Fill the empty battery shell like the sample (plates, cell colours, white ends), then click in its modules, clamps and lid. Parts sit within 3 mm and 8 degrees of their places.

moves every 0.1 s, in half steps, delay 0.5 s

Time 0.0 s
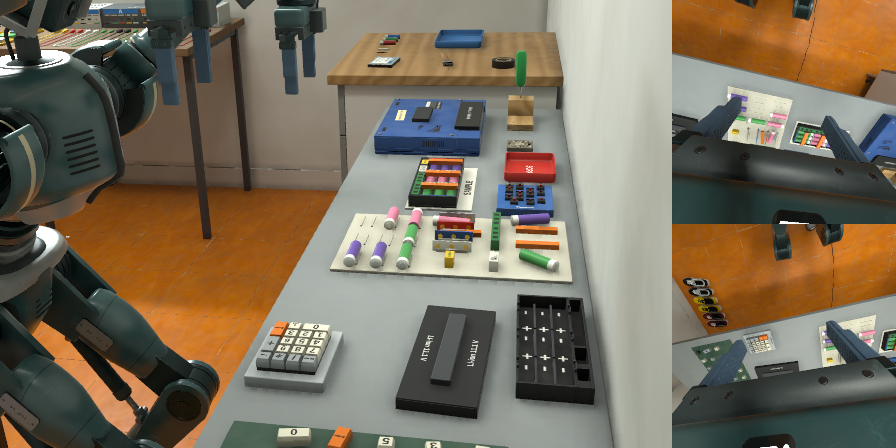C523 R449564520501600500520500598110e389529480 L483579589499600500520500598110e448538654

hold
B501499500
B504496500
B507491500
B511487500
B515483499
B519479499
B522475500
B524472500
B526469499
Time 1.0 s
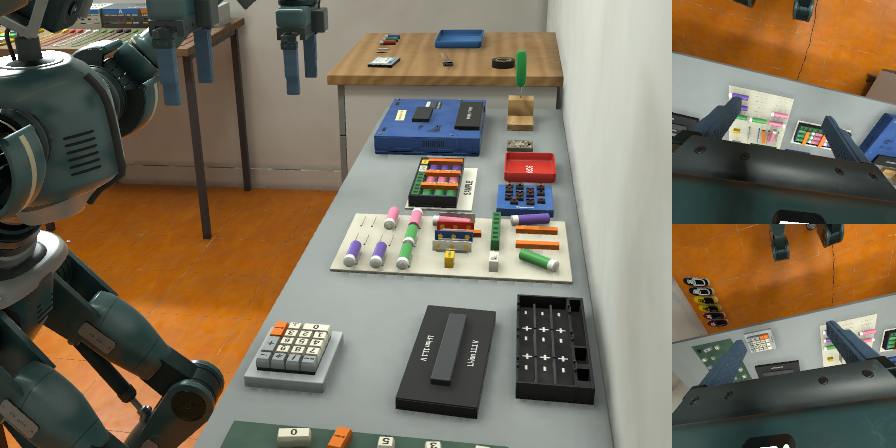C523 R450564518501600500520500598110e390529478 L484579587499600500520500598110e449538652

B528467499
B530464499
B532463499
B533462499
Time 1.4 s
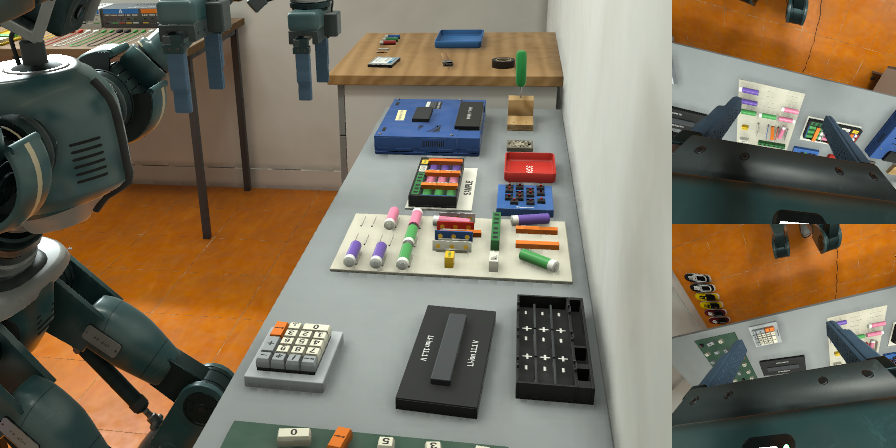C523 R456564508501600500520500598110e396529468 L490579577499600500520500598110e455538642

B533462500
B533462500
B533462499
B532463499
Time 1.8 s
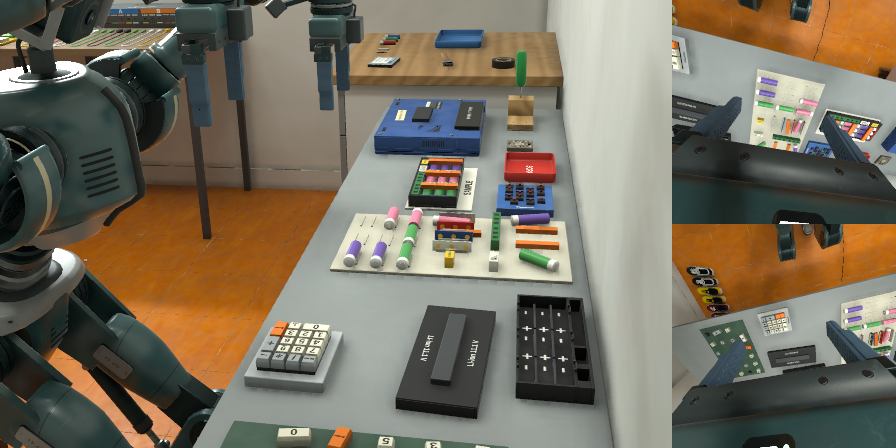C523 R465564491501600500521500598110e404529451 L499579560499600500521500598110e464538625

B530464499
B529466499
B527469499
B524472500
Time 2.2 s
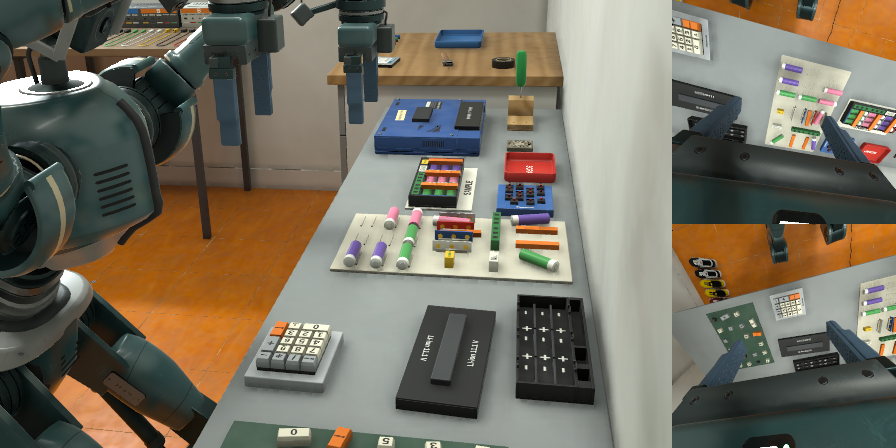C523 R476564470501600500521500598110e417529427 L510579538499600500521500598110e477538601

B521475500
B518479499
B515483499
B512487500
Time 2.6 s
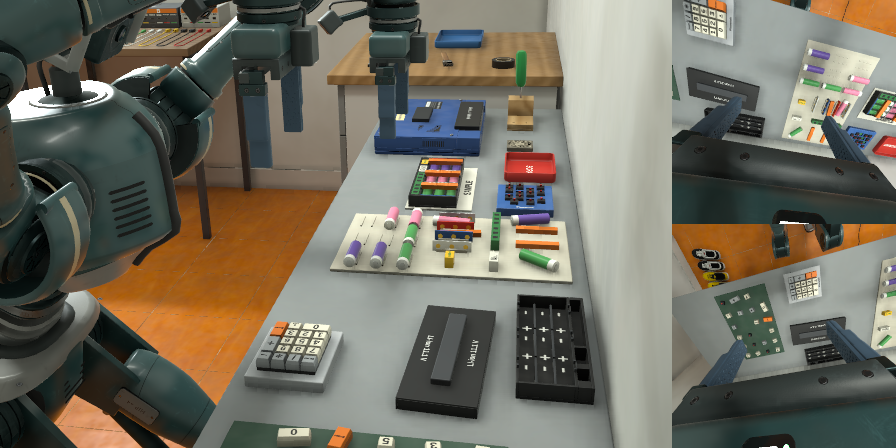C523 R484564454501600500521500598110e424529414 L519579522499600500521500598110e484538587

B508491500
B504495500
hold
hold
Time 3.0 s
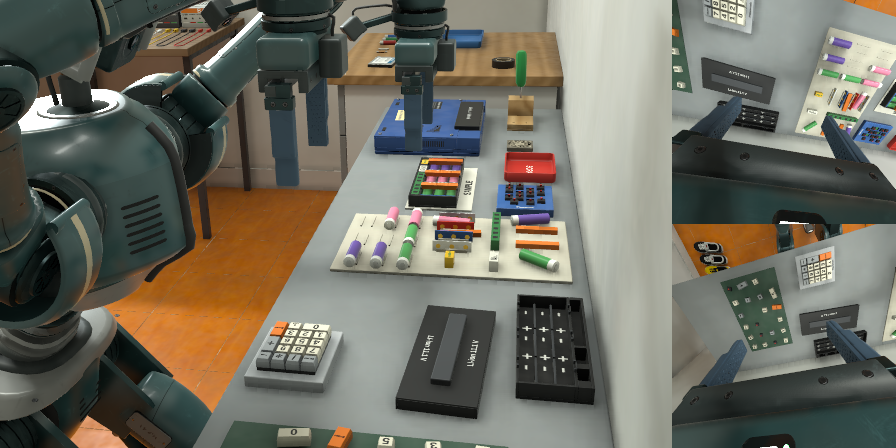C523 R491564441501600500521500598110e431529401 L526579509499600500521500598110e491538575

hold
hold
hold
R493500493 L507512493500490500460
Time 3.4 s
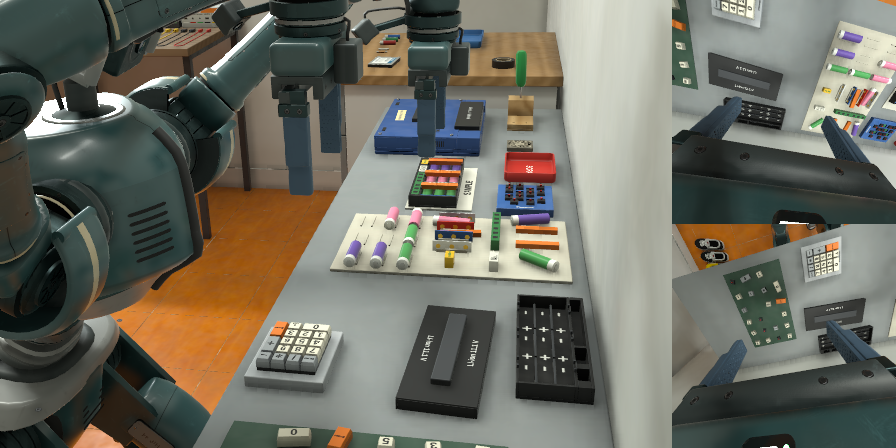C523 R494564436501600500521500598110e433529396 L529579504499600500521500598110e494538570

R484500486 L516526486500476500460
R472500474 L527544476500462500460
R463500465 L534558469500450500460
R456500458 L541568464500438500460
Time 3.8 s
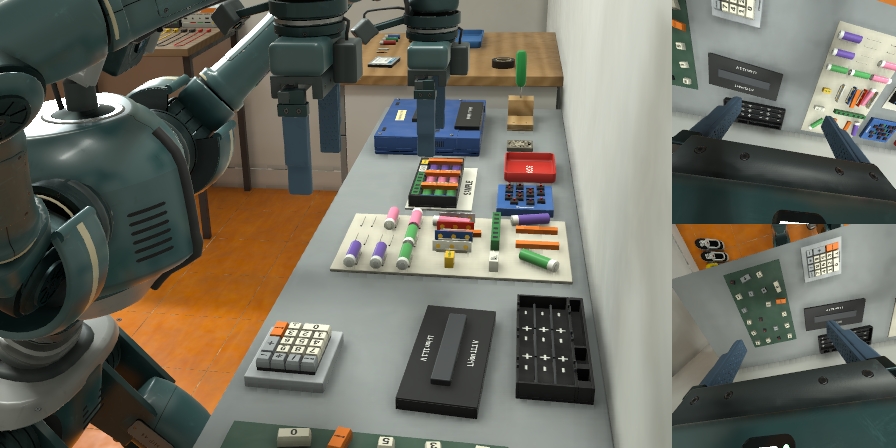C523 R494564436501600500521500598110e433529396 L528579504499600500521500598110e494538570

R451500454 L545572459500434500460e518518453
R453500456e468534462 L545574459498434498460e517520449
R458500461 L545574461498434498460e519526449
R470500470 L547576461500432500462
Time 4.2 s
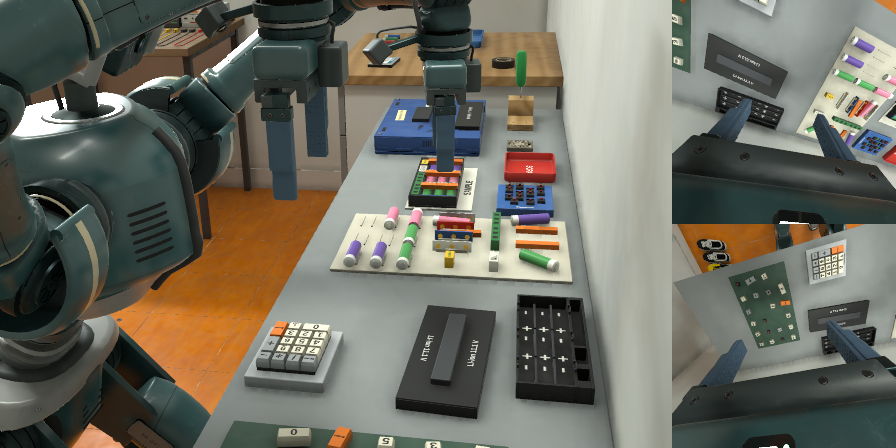C523 R488564431501600500521500598110e428532392 L534588500499600500495500600077e497540565

R479500481 L545574459500434500500
R489500491 L545576459500434498500
L545572461500434498500
L541566464500440498500
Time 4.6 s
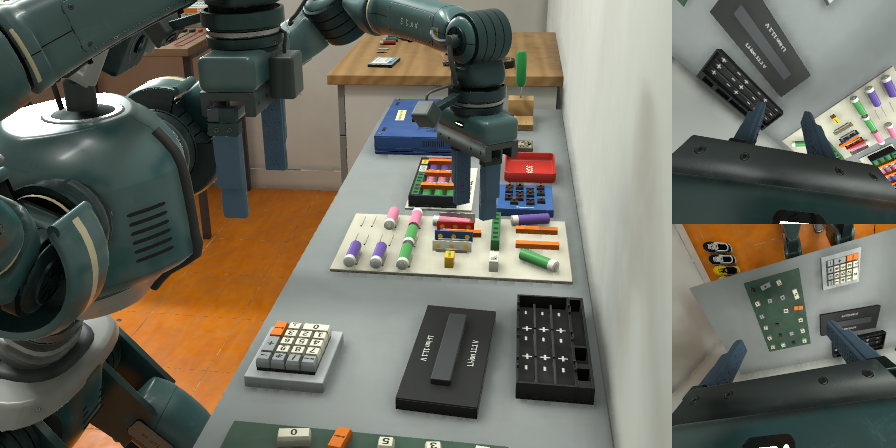C523 R480564423501600500521500598110e422536385 L542602492500600500453500588045e500544557

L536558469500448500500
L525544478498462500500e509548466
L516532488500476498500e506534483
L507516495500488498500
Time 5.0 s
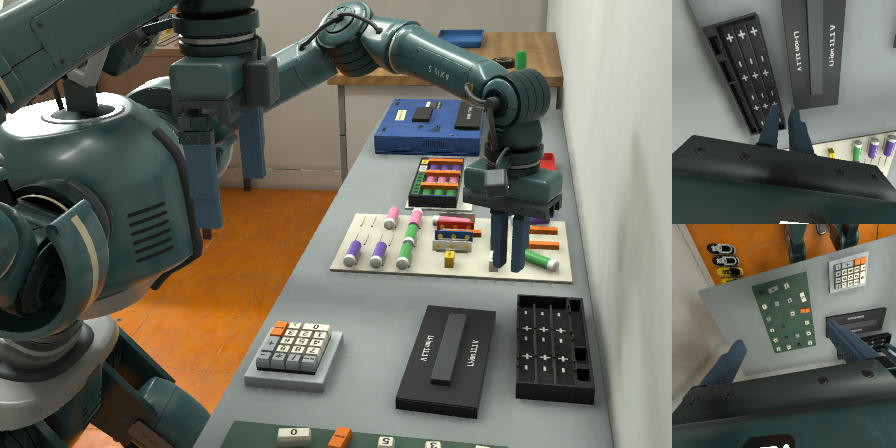C523 R476564419501600500521500598110e419540382 L552618484500600500417500556012e505553544

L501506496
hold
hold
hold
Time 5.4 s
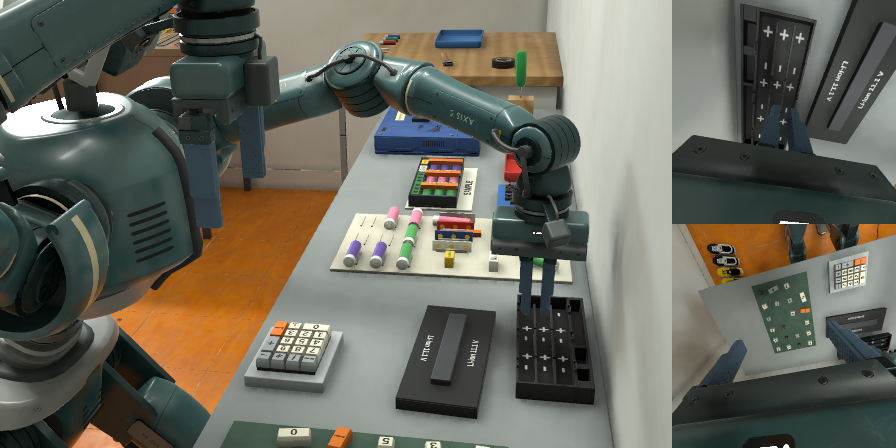C523 R476564419501600500521500598110e419540382 L559629478499600500403499524012e507564533

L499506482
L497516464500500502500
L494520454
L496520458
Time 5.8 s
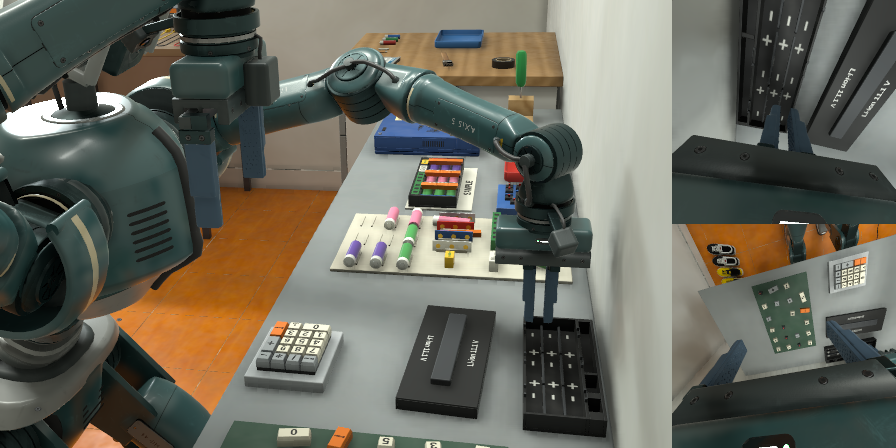C523 R476564419501600500521500598110e419540382 L559631478500600500402500521012e508567531

L498522474500498500500
L499524492
L500526500
L500526502
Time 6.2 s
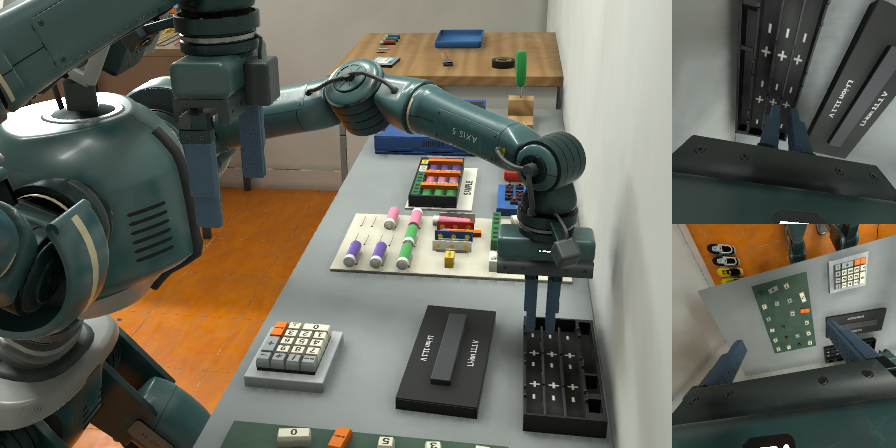C523 R476564419501600500521500598110e419540382 L559633473499600500402499521012e507569527

L500520500
L502510500500500500488
hold
L500502500
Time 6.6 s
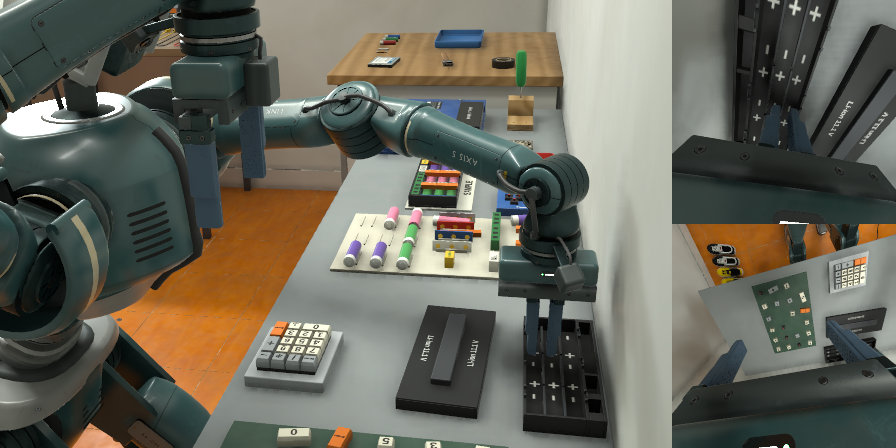C523 R476564419501600500521500598110e419540382 L558638468499600500402499520012e505575520

hold
L498498500
L498474500
L499448504500504500500
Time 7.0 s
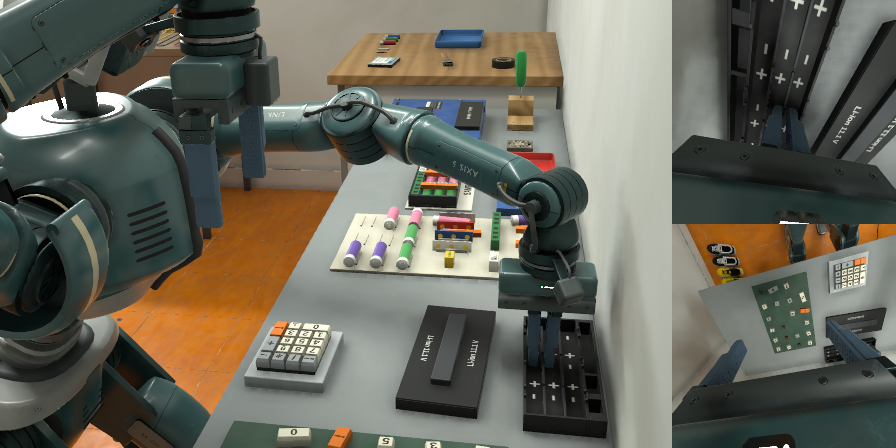C523 R476564419501600500521500598110e419540382 L559641468499600500402499520003e506577520

L489438522498518498500
L474446544498536500500e518432584
L461464568500552500500e519438610
L453486581500562500500e512448617
L448496588500568500500e504458619
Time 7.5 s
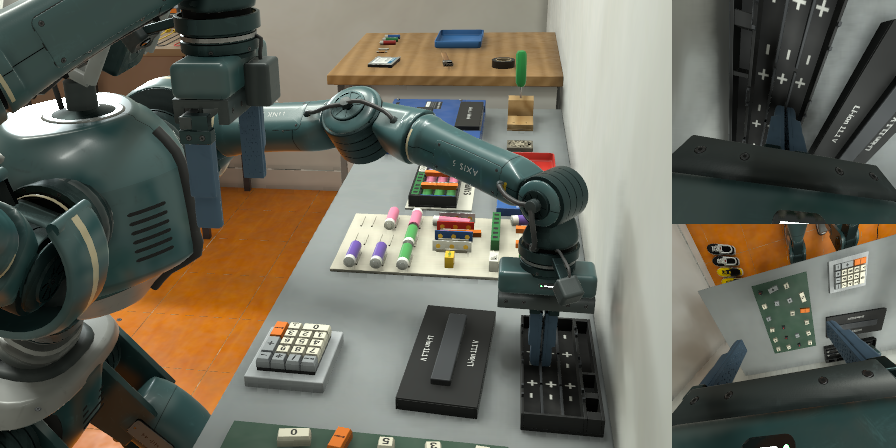C523 R476564419501600500521500598110e419540382 L558638468499600500402499520002e505575521

L448498588500568500500
L449498586500568500500
L450500588500568502500
L448500590500570502500
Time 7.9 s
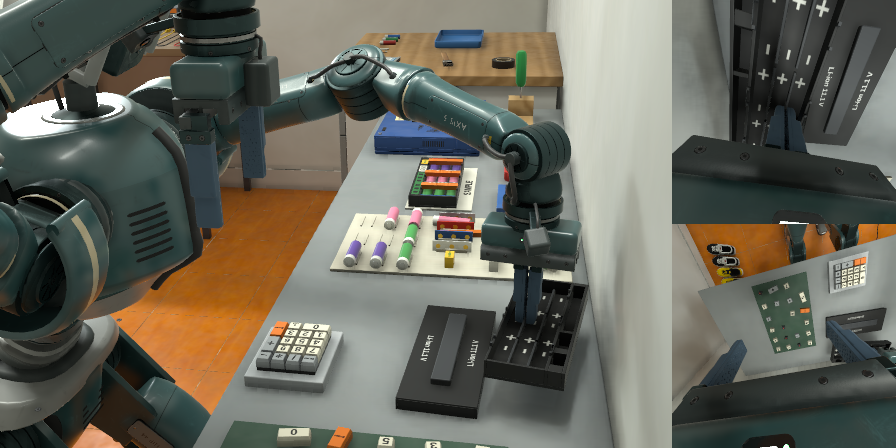C523 R476564419501600500521500598110e419540382 L553629477499600500410499543002e508564536

L450500588500568500500
L450500588500568500500e469502595
L449504586502568500500e464506592
L458522573502556502500e472518575
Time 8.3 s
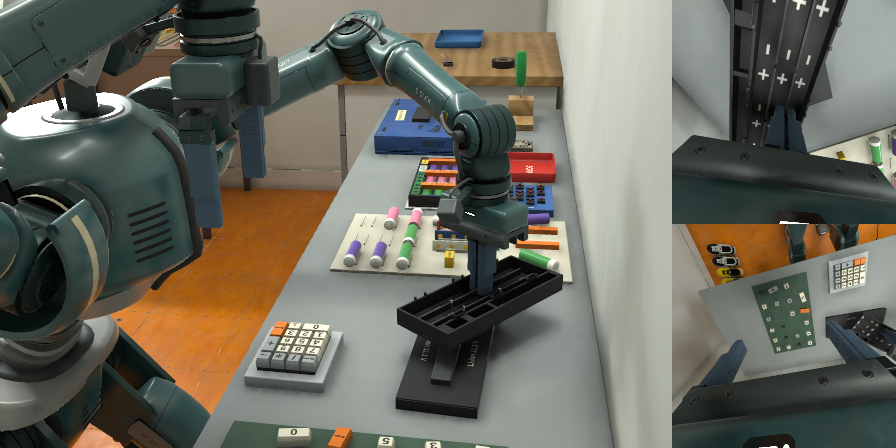C523 R476564419501600500521500598110e419540382 L541628498500600500447500585002e507557566

L471542553502540502500e485526549
L486552528500522502500e497524523
L495548511
L500528502
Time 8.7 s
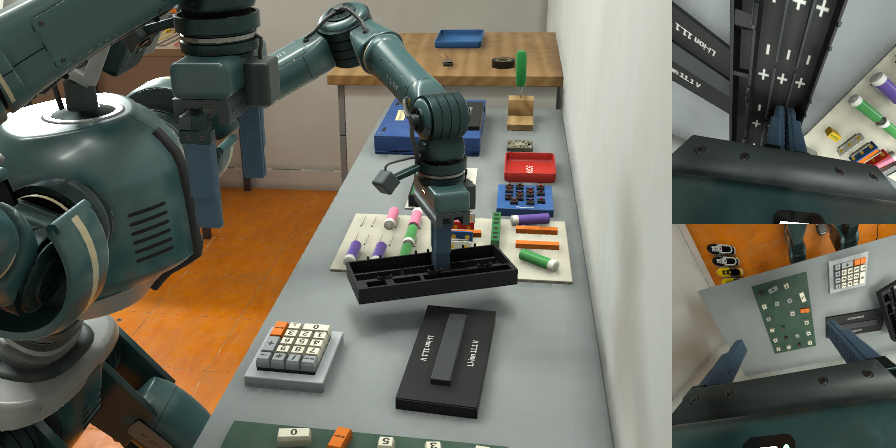C523 R476564419501600500521500598110e419540382 L531628514500600499489501599002e502557582

L500510500
hold
hold
L507504495
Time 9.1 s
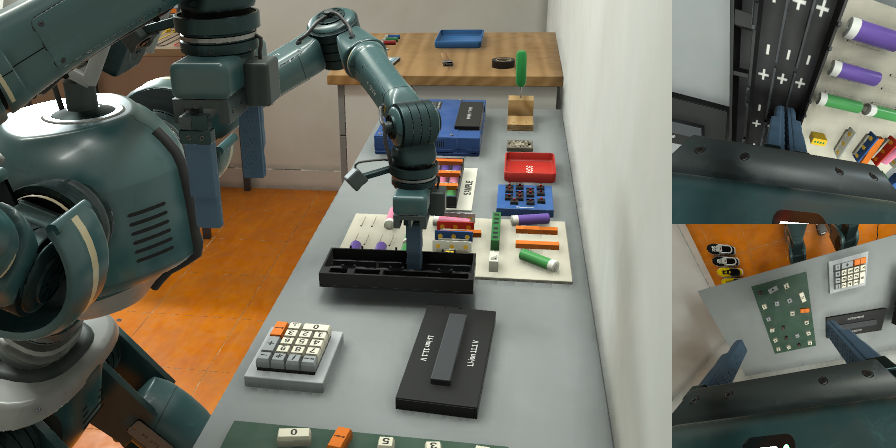C523 R476564419501600500521500598110e419540382 L524636525499600500520500598002e498562594

L513508492
L511510492
L507506495500500500510
hold
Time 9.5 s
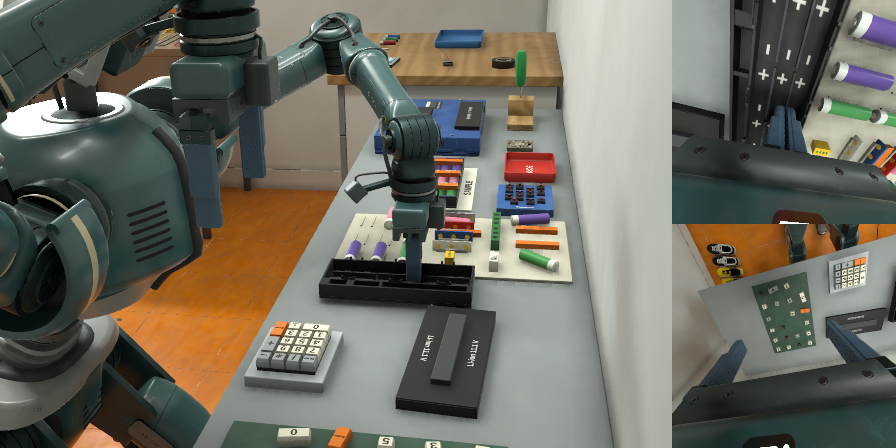C523 R476564419501600500521500598110e419540382 L524640526499600500520500598002e499563594

L502502500
hold
L500496500
L500476500
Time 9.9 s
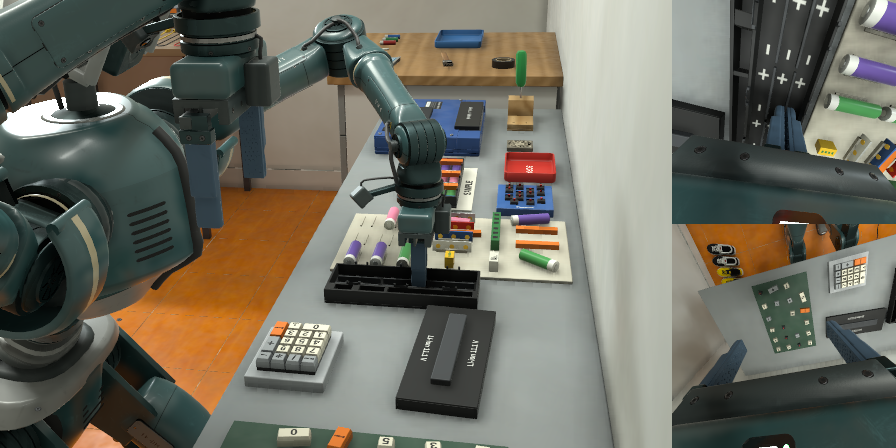C523 R476564419501600500521500598110e419540382 L526641524499600500520500598002e500564592

L503456506
L516454530
L532462556
L545478578e472506544
L553492590e472510542
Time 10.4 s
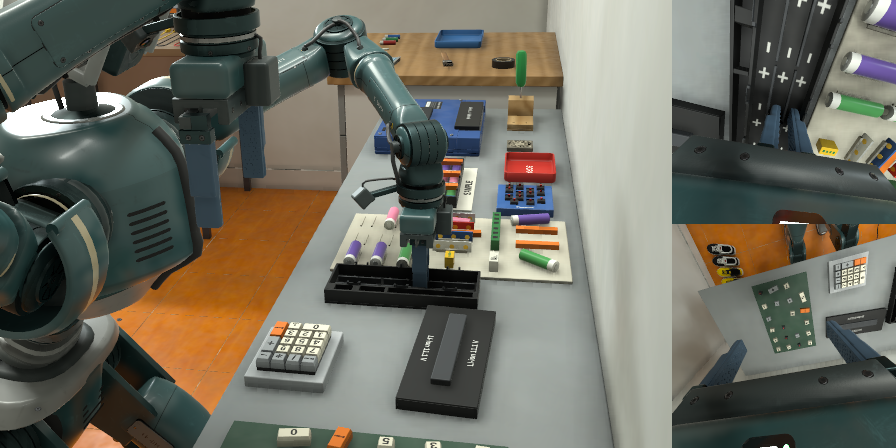C523 R476564419501600500521500598110e419540382 L526641524499600500520500598012e501564591

L550500586
L542502571
L529506550
L519510532
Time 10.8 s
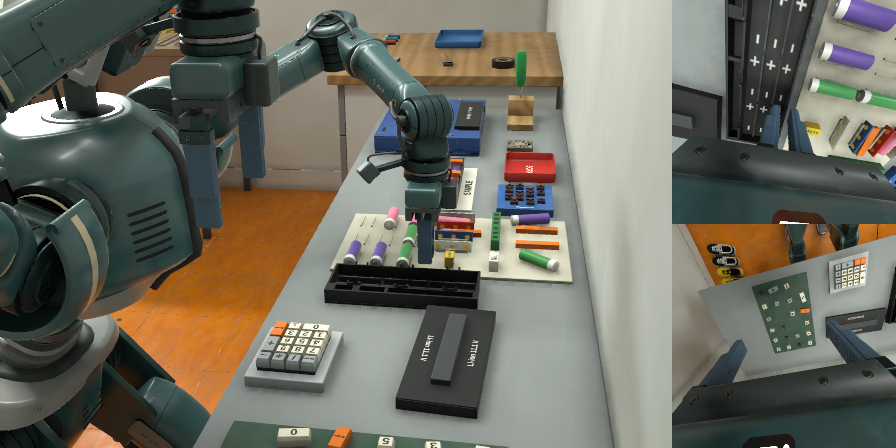C523 R476564419501600500521500598110e419540382 L531632532499600499520501598012e495563599

L508508515
hold
hold
hold
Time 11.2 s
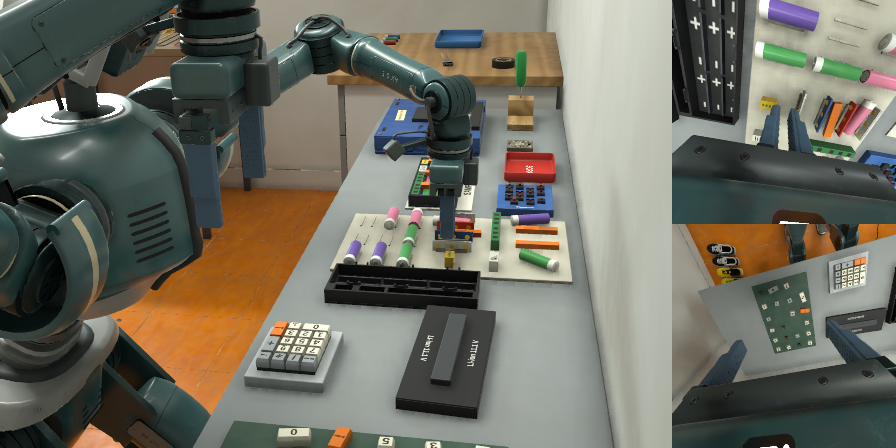C523 R476564419501600500521500598110e419540382 L540632548499600499521501598012e492566605

L498508500502498500500
L494518503
L494522503
L498522502
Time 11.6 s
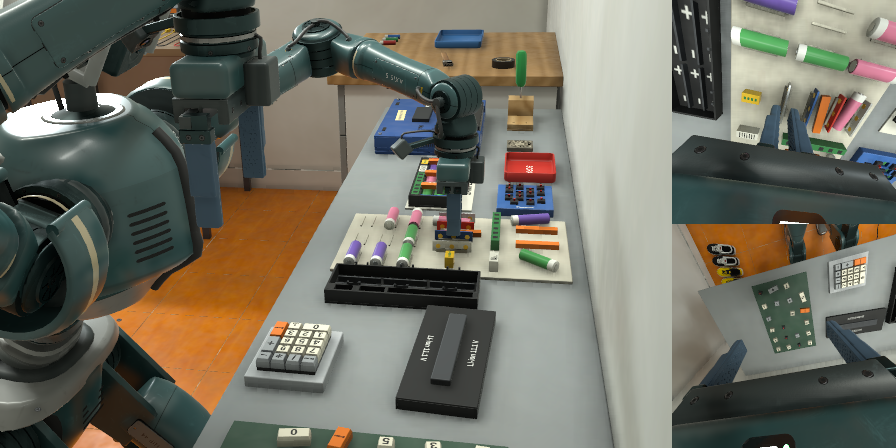C523 R476564419501600500521500598110e419540382 L542633552499600499520501598012e491567606

L502516500
L502510500502500500488
L500504500
hold
hold
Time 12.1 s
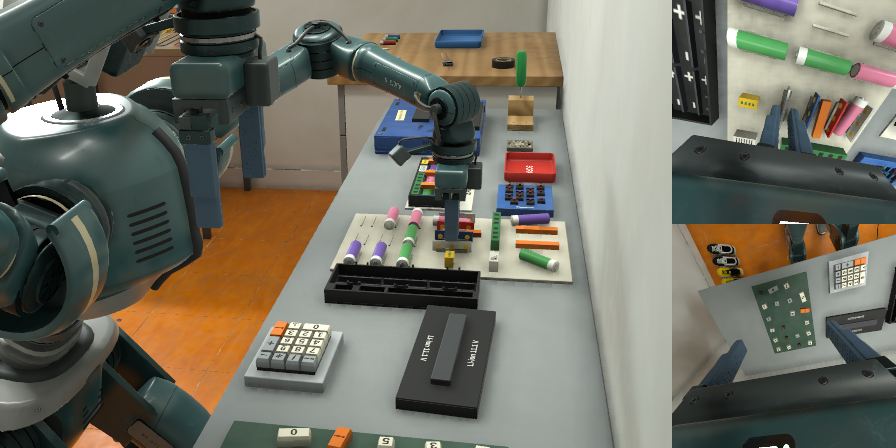C523 R476564419501600500521500598110e419540382 L541636553499600500520500598012e491568606

L500496500
L500476500
L497456494498494500500
L491456477498468500500e500472488
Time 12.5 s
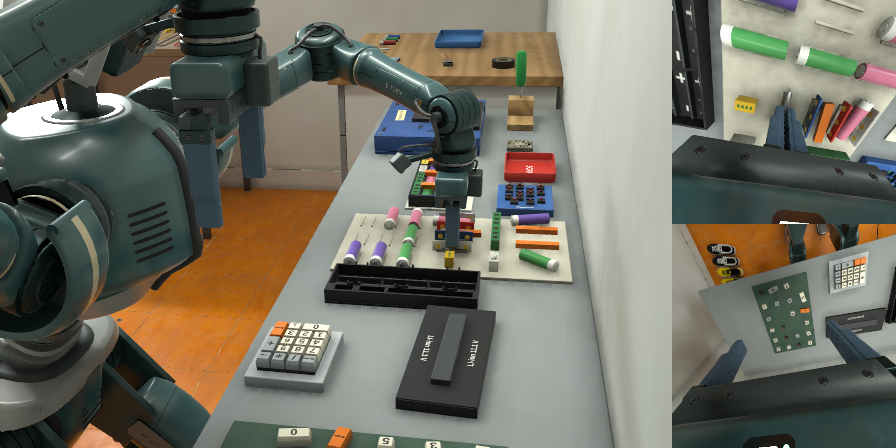C523 R476564419501600500521500598110e419540382 L542638553499600501520499598003e492569606

L484468458500440500500
L478482446500424500500
L476494441500418500500
L475500439500414500500
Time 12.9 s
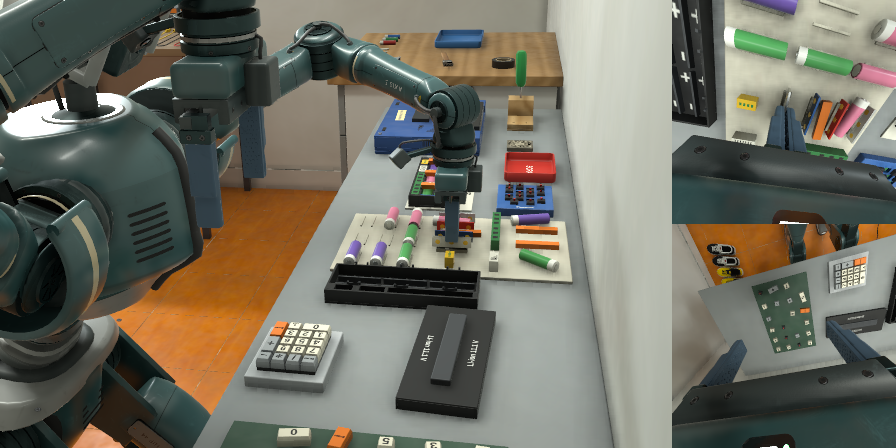C523 R476564419501600500521500598110e419540382 L541635552499600501519499598002e491568606

L475500439500414500500e517474461
L475500439498412500500e515470460
L478500441498414500500e512472458
L479502448500424500500
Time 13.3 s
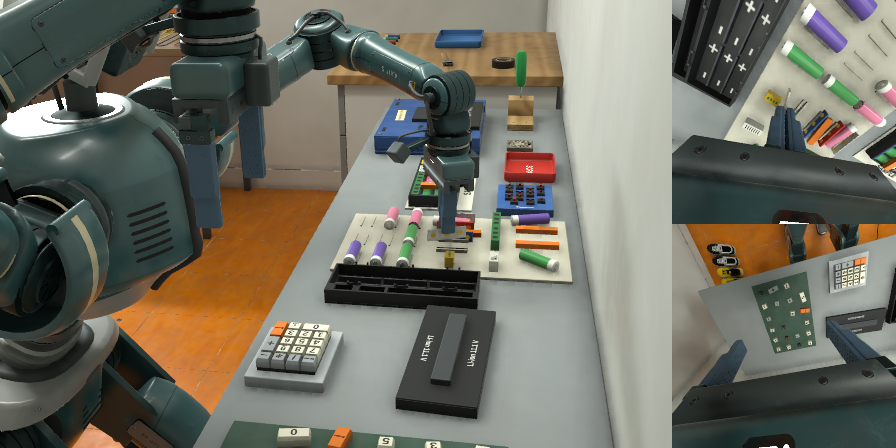C523 R476564419501600500521500598110e419540382 L538629543499600501475499597002e492563603

L482502456500434500500
L487506467500452500500
L491514479500470500500
L497512490498486500500
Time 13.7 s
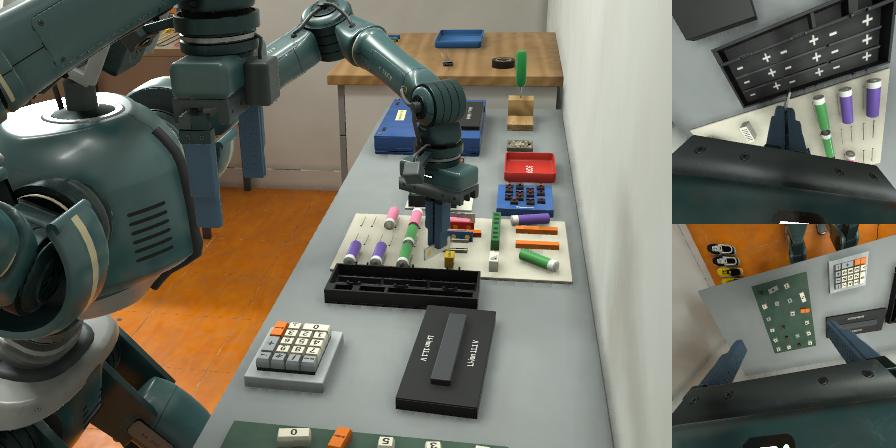C523 R476564419501600500521500598110e419540382 L532629529499600500417499556002e497556592

hold
L500500500500498500500
hold
hold
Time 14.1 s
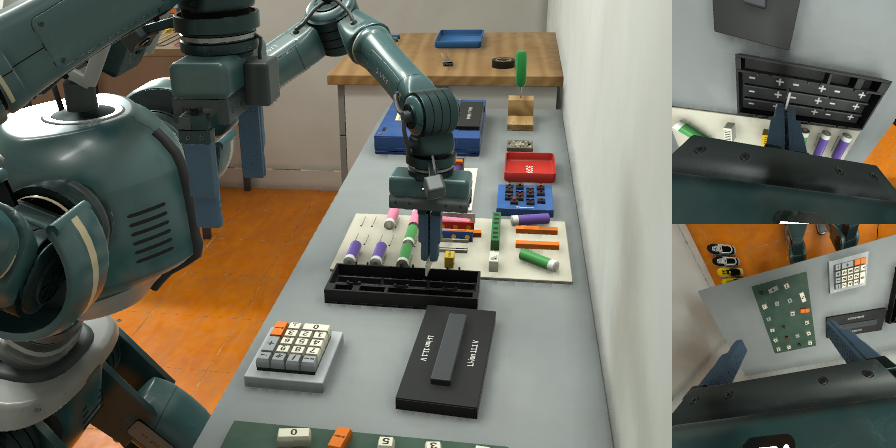C523 R476564419501600500521500598110e419540382 L529630522499600501403499525002e498554587

L496506503506500497500
L494514503512500496500
L494516503
L498516500
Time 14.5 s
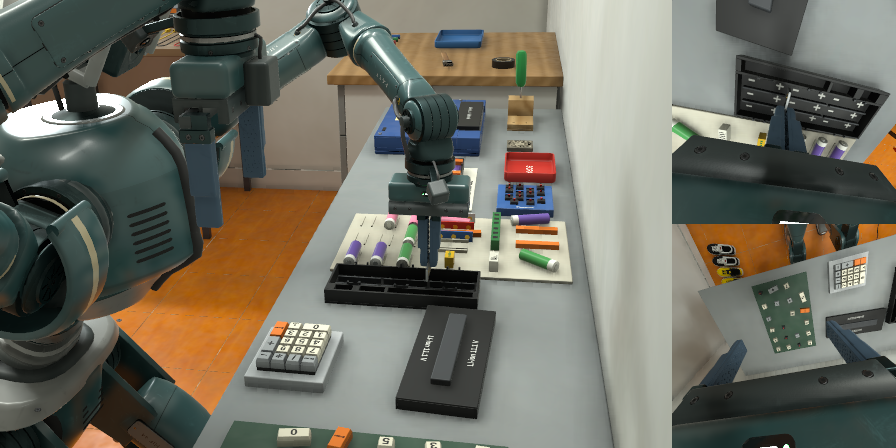C523 R476564419501600500521500598110e419540382 L529631521499600500402499520002e499554586

L498510498
L499504494500500502500
L499502496497500506500
L502504498493500511500
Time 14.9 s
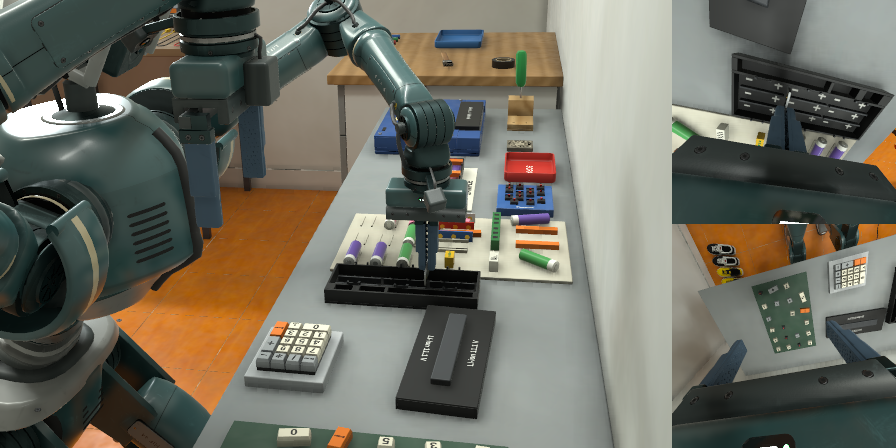C523 R476564419501600500521500598110e419540382 L528634521500600506402499520002e500553583

L502510502494500513500
L503512504498500512500
L506508501499500508500
L508506499500500502500
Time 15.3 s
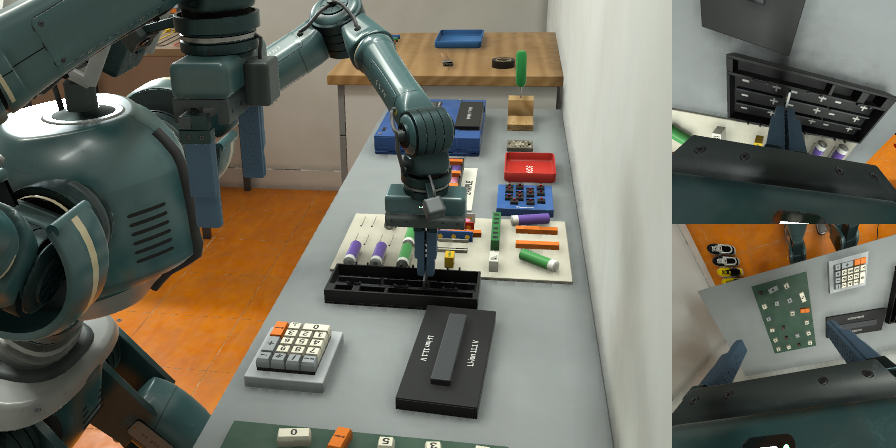C523 R476564419501600500521500598110e419540382 L528635521499600506402498520002e500554583

L506508501499500492500
L500506502498500486500
L498504500496500486500e495504519
L496508499497500490500
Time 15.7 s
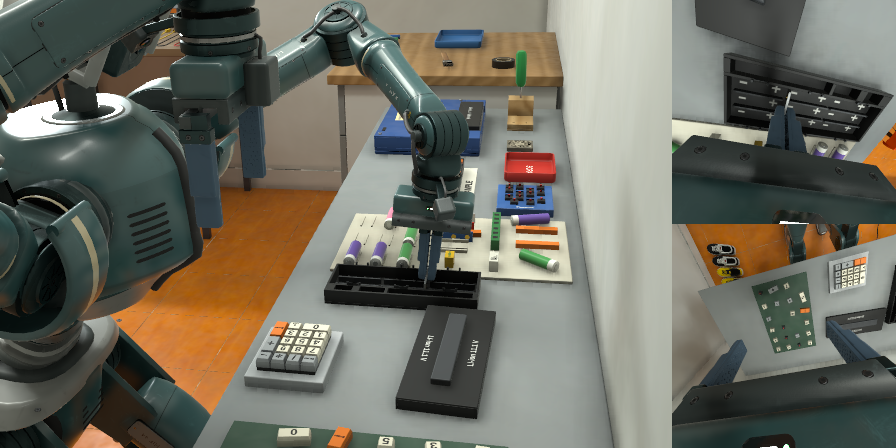C523 R476564419501600500521500598110e419540382 L528637521489599502403489520002e502558583

L496508501
hold
hold
hold
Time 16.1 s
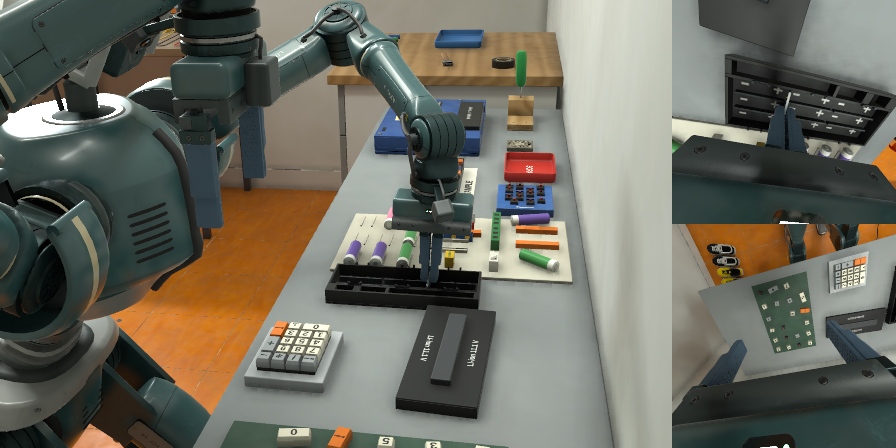C523 R476564419501600500521500598110e419540382 L529638521496600501402496520002e501557584

L500500500500500500510
hold
hold
hold
L500496500
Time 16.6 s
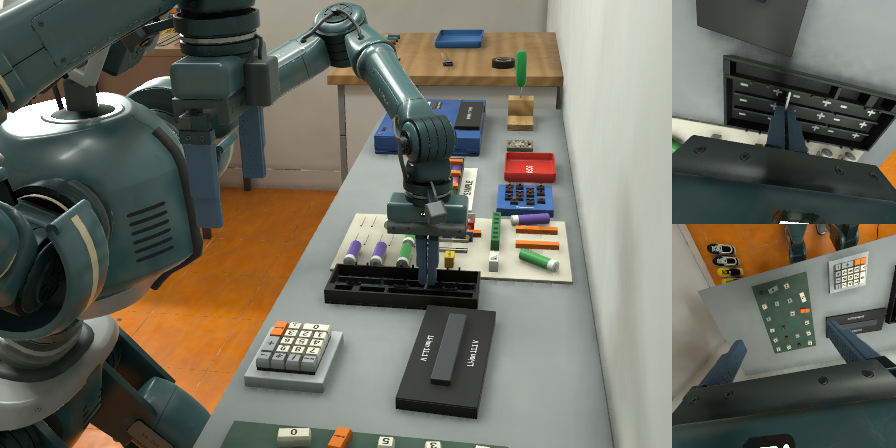C523 R476564419501600500521500598110e419540382 L529639521499600500402499520002e501558586

L503476504500504500500
L506456511500512500500
L513462535500536500500
L520482558500562500500
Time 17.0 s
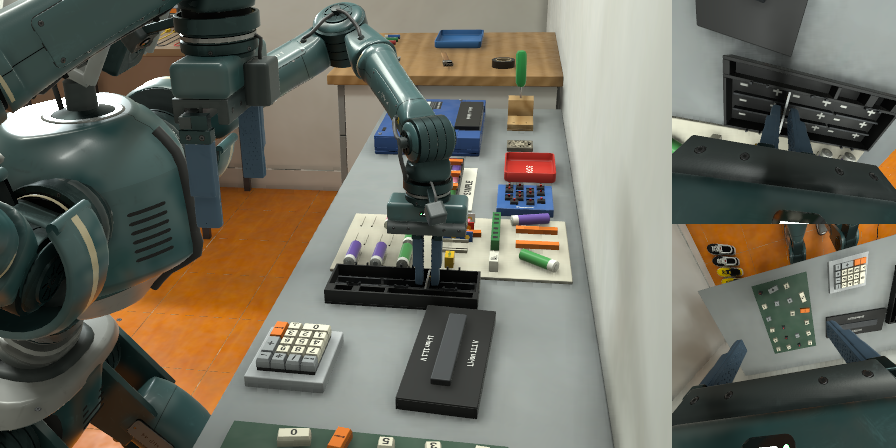C523 R476564419501600500521500598110e419540382 L528639521499600500402499520012e501558586

L526494573500578500500
L529500575502582500500
L529500575502582500500
L529500575500582500500
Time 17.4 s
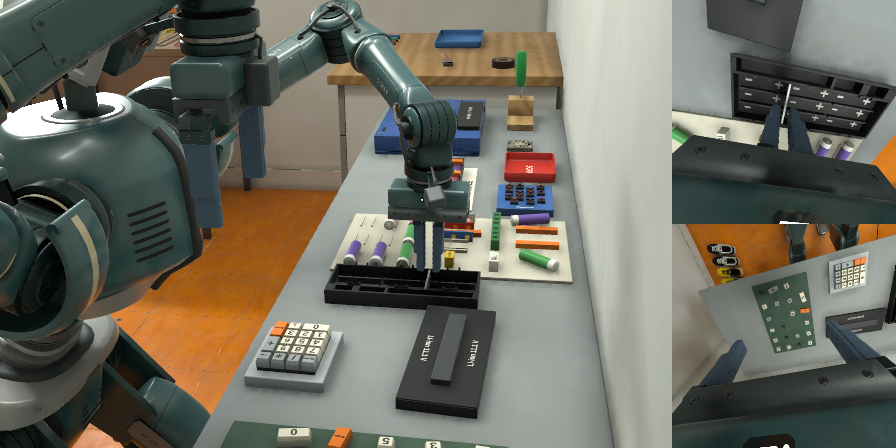C523 R476564419501600500521500598110e419540382 L529633523499600500404499527012e500557588

L527500575500582500500e475518538
L527500575502582500500e476514532
L526500567502576500500e481514525
L522502557500566500500
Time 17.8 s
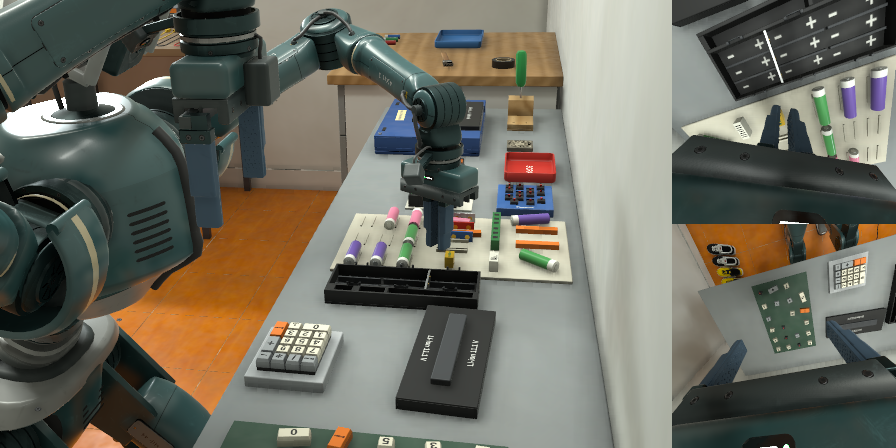C523 R476564419501600500521500598110e419540382 L535632538499600500434499575012e495562598

L516504544500550500500
L510506527502532500500
L506504513502516500500
hold
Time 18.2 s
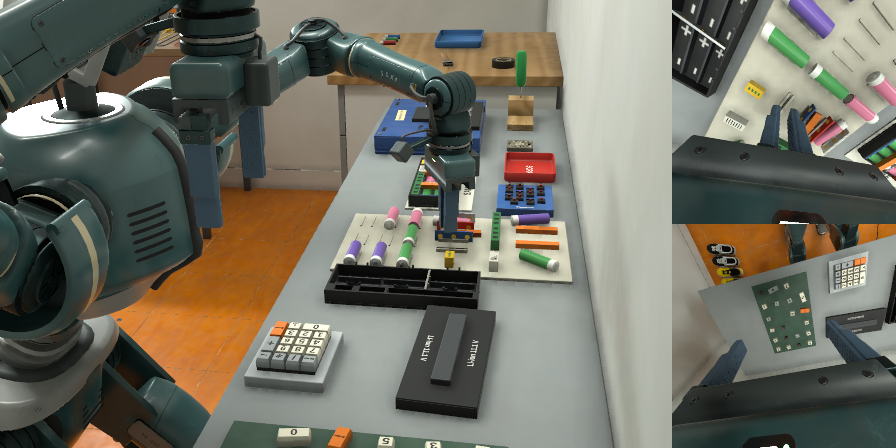C523 R476564419501600500521500598110e419540382 L541631554499600500487500599012e490567607

hold
hold
L500510498
L500518500
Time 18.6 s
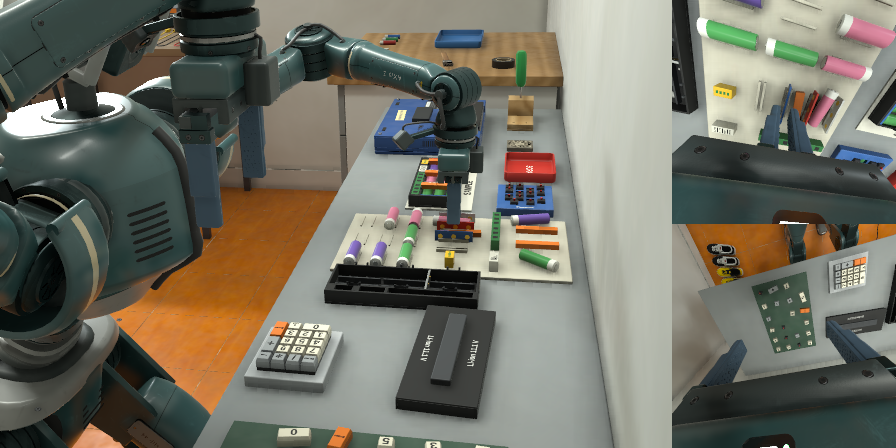C523 R476564419501600500521500598110e419540382 L544632562499600501519500598012e487570610

L500524500
L500522500
L498516500
L500510500500500500488
hold
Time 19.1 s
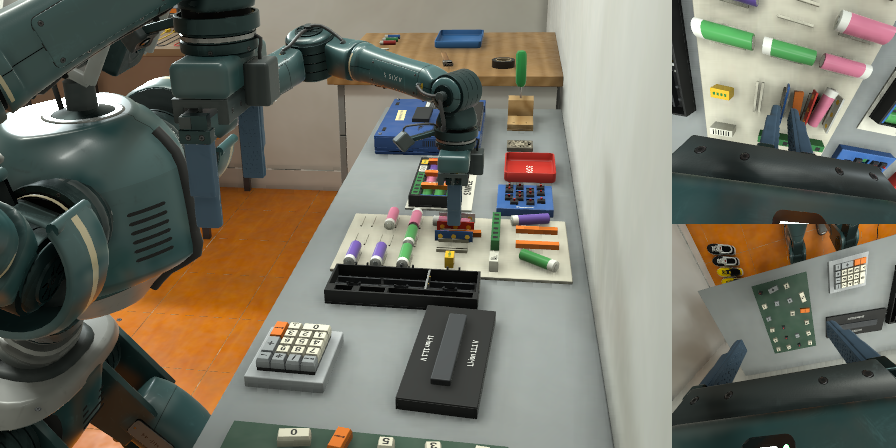C523 R476564419501600500521500598110e419540382 L544634562499600501520499598012e487570611

hold
hold
L500496500
L500474498500498500500
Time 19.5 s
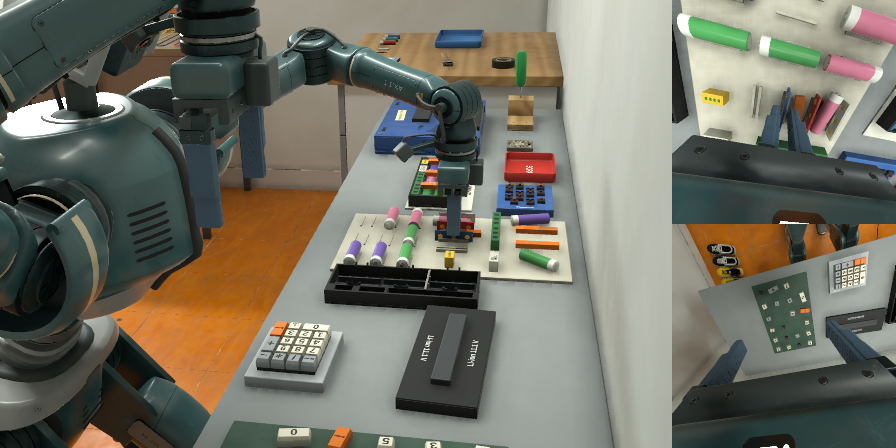C523 R476564419501600500521500598110e419540382 L543638562499600501520499598008e488572611

L499452492500492500500
L501454465500466500500e509470481
L504470439500440500500
L503486421500424500500
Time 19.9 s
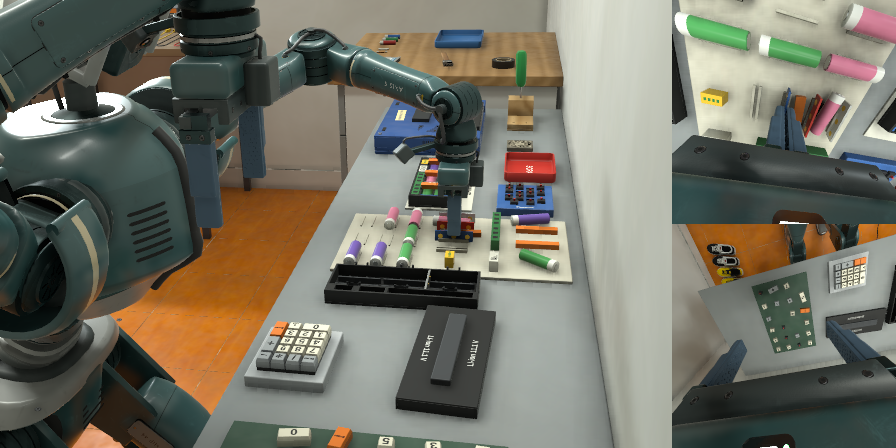C523 R476564419501600500521500598110e419540382 L544638562499600501520499598002e488572610

L503496417498418500500
L502500415498414498500
L504500415500414498500e532474439
L504500415500416500500e531474433
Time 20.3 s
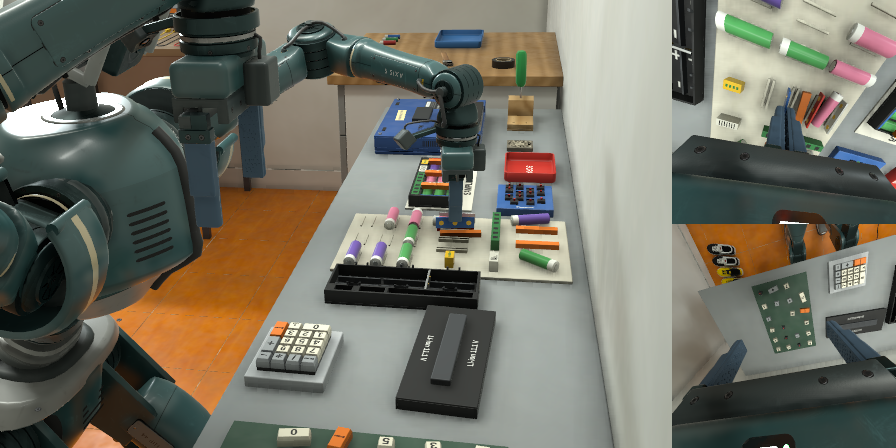C523 R476564419501600500521500598110e419540382 L544629555499600501496499600002e490567606

L503500419500416500500e527478434
L502502425498422500500e524484438
L503502433498432500500
L501510451500450500500
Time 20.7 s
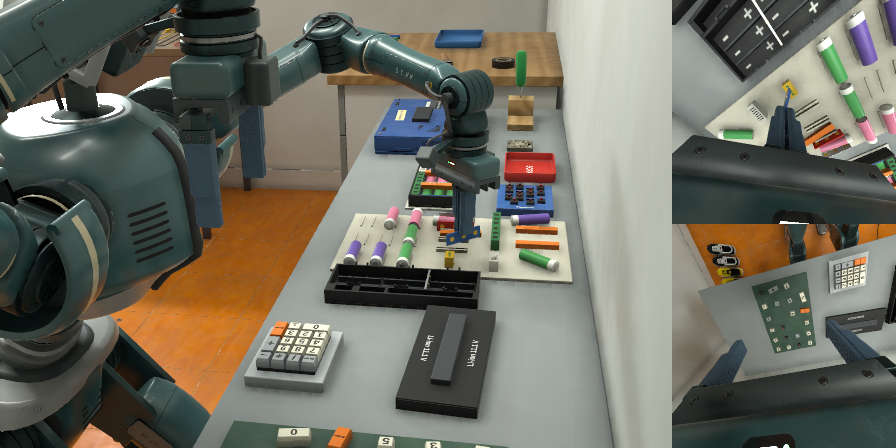C523 R476564419501600500521500598110e419540382 L545629540499600500445499584002e496564598

L502518471500470500500
L500514488
L500506498500496500500
hold
